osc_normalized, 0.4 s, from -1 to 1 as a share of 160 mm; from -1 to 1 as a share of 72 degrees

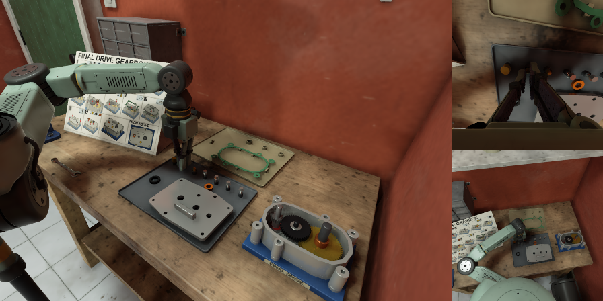R 562 174 34, 0 0 -100, 55 -84 0, 6. Base. Camera 410 -372 432, 40 74 -54, 89 -46 4

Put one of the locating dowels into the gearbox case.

[0.008, -0.034, 0.166, 0.000, 0.000, 0.000, 0.99, 0.000, 0.000, 0.000]
